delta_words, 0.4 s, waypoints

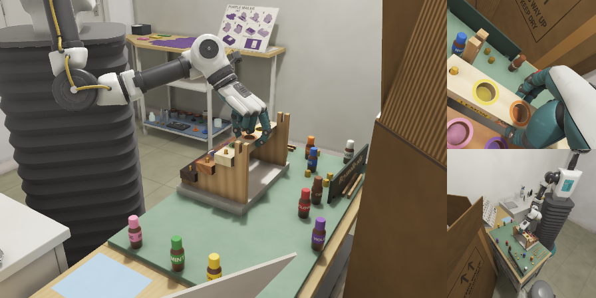R 62 373 833, 2 100 0, 84 -2 -54, 39, tips 15 19 124, 23 73 126, 6 73 126, -10 43 56, -22 41 51. Base. Camera 513, 0 43 90, 100 0 0

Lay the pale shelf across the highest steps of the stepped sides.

R right 0 open 9t500494500i500506500m500506500r500500500l501499501 B500500500
